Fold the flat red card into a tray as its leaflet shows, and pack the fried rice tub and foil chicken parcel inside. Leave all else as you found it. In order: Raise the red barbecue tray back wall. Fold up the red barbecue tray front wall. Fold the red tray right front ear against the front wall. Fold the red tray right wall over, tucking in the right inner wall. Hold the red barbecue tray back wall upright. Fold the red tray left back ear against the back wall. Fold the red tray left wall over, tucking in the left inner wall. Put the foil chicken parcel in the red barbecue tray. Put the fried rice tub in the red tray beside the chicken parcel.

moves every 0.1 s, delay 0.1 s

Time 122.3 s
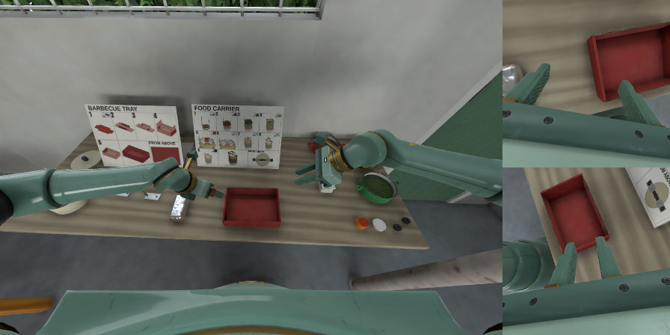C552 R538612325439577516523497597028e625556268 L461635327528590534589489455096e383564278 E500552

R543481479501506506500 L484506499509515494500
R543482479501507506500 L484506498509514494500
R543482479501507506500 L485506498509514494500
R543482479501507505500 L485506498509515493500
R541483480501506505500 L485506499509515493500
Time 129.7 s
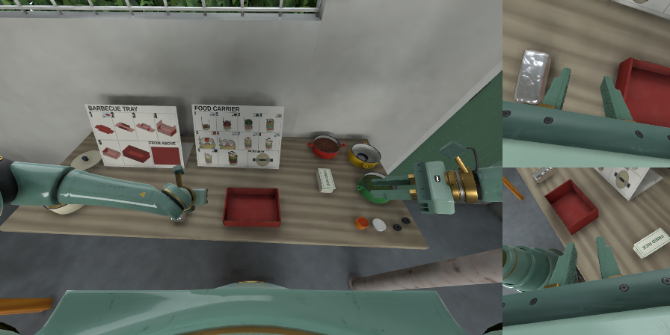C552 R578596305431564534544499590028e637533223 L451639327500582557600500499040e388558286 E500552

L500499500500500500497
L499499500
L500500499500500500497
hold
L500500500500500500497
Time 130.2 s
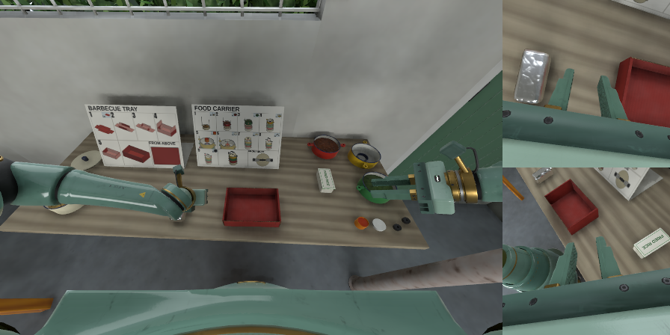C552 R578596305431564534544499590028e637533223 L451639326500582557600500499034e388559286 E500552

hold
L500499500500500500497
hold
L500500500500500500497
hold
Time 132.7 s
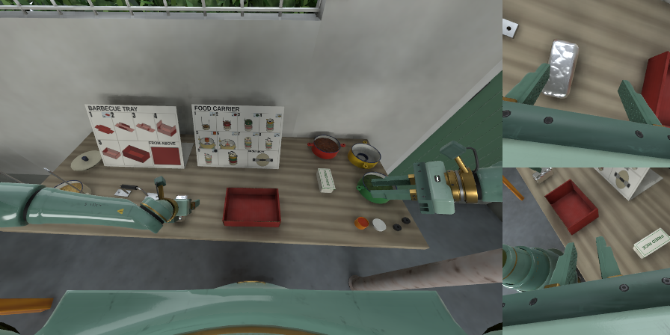C552 R578596305431564534544499590028e637533223 L435646320498582557600500503096e379559276 E500552

L478509491501499500500
L488505495500499500500
L496501498
hold
hold
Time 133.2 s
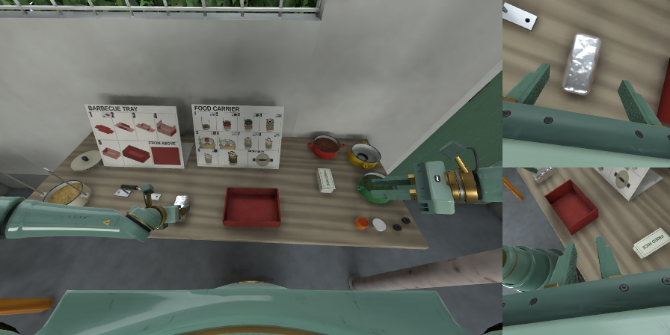C552 R578596305431564534544499590028e637533223 L427650317497582557600500506096e374559270 E500552

L499505504500501500486
L497512508500502500500
L496518511500503500500
L496522512e509507509
L497524512501502500500e511509511
L498523511501501500486e512513509
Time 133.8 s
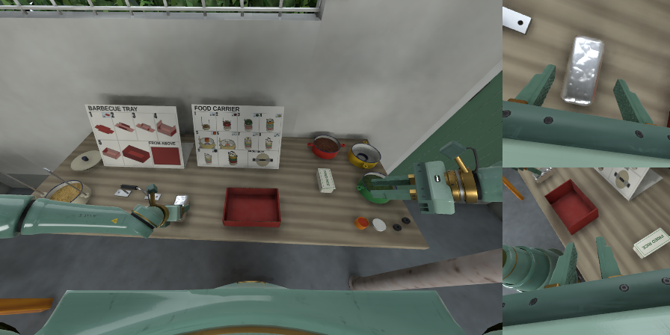C552 R578596305431564534544499590028e637533223 L426657322498582557600500502082e377562273 E500552

L499518508500500500500
L500511505
L500505503
hold
hold
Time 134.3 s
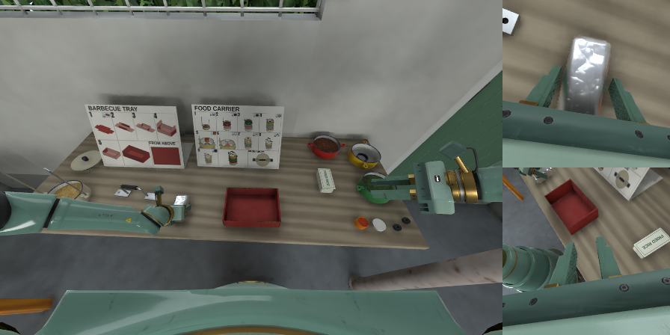C552 R578596305431564534544499590028e637533223 L425666326499582557600500502068e382566276 E500552

hold
L500500499500500500497
L500500499500500500496
hold
L500499500500500500497
hold
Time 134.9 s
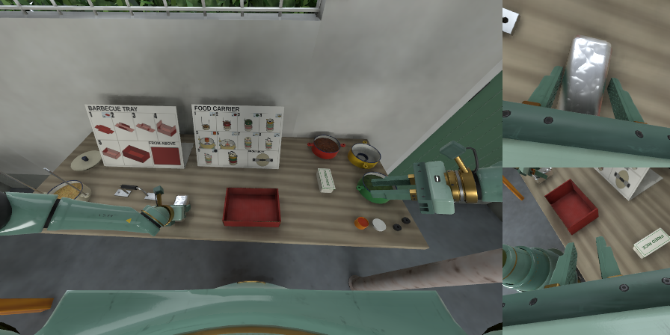C552 R578596305431564534544499590028e637533223 L425666326499582557600500502064e382566276 E500552

L500500500500500500497
hold
L500500500500500500497
hold
L500500500500500500497
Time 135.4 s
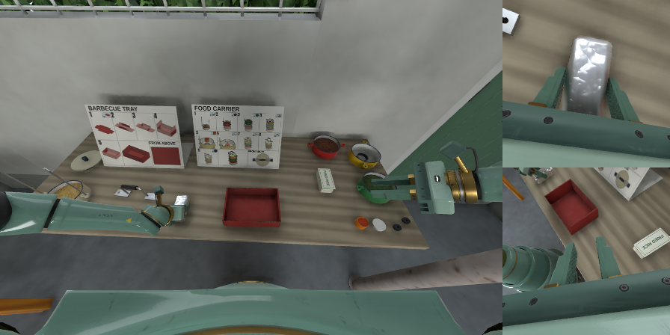C552 R578596305431564534544499590028e637533223 L425666326499582557600500502055e382566276 E500552

hold
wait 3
L500489500
L500476500
L500462500
L502453499e483478487
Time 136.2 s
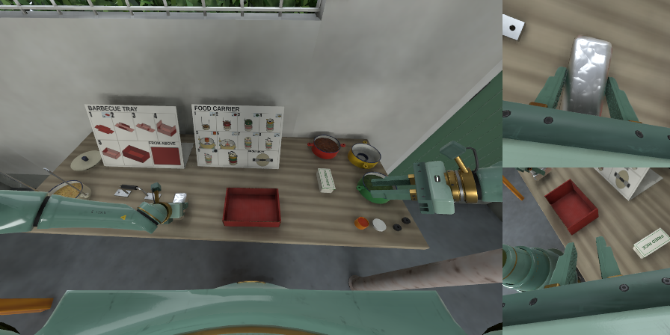C552 R578596305431564534544499590028e637533223 L425659325499582557600500502054e380563275 E500552

L509452500e487481490
L518458501
L533475502
L547490503
L553498502500501500500
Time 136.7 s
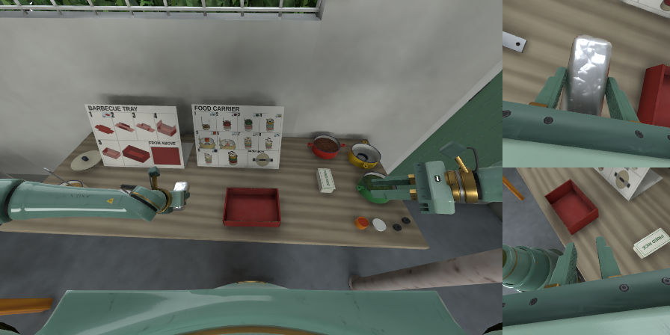C552 R578595305431564534544499590028e637533223 L436640326499582557600500501054e376555274 E500552

L553499501
L552499500
L552498500501501499500e541513527
L553498501
L552498501500502500500
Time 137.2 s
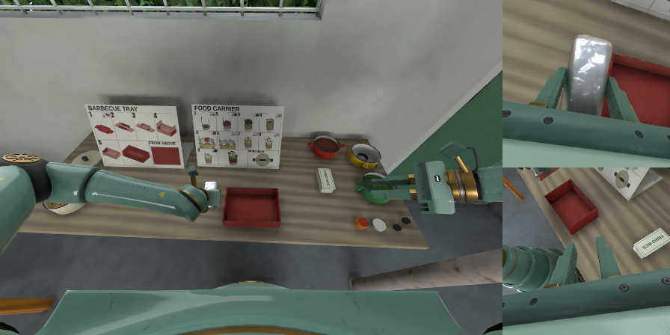C552 R578596305431564534544499590028e637533223 L464639326500582558600500500054e396564290 E500552

L552499501
L549500501
L537505499
L524510499
L510508500
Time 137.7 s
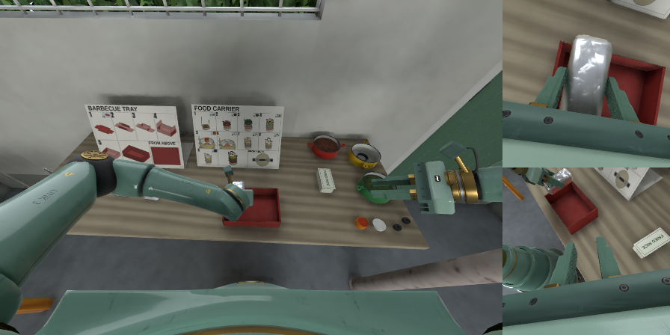C552 R578596305431564534544499590028e637533223 L488641327500582557600500499054e419570298 E500552

hold
hold
L500499499
L500500499
L499506498
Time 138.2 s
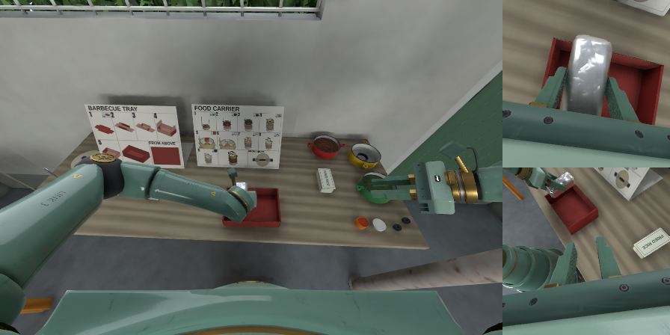C552 R578596305431564534544499590028e637533223 L490643327501582557600500499054e422572298 E500552

L499514497
L499522496
L499527497
L500528498
L500527499
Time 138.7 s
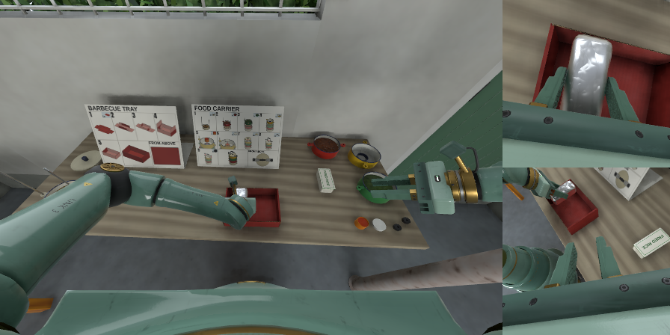C552 R578596305431564534544499590028e637533223 L490654326501582557600500499054e423577296 E500552

L499521499
L499513499
L500506499
hold
hold
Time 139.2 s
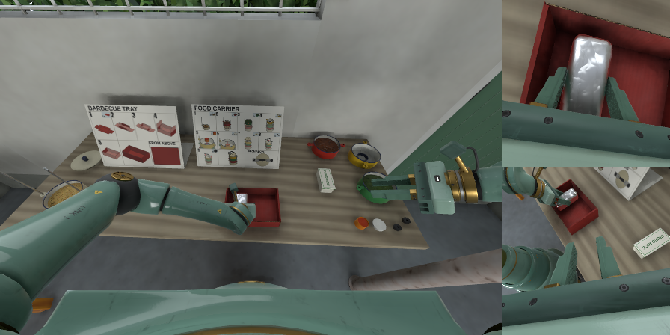C552 R578596305431564534544499590028e637533223 L490662325501582557600500499054e426582294 E500552

hold
L500500500
L500502500
L500503499
L500504499
L500504499
L499504499
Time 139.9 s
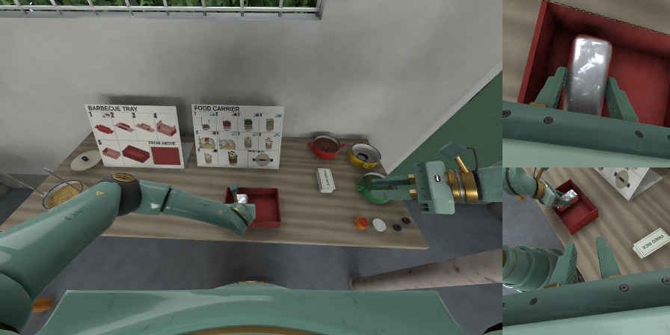C552 R578596305431564534544499590028e637533223 L490664325501582557600500499054e426582293 E500552

L499504500
L500503500e503499501
L500499499
hold
hold
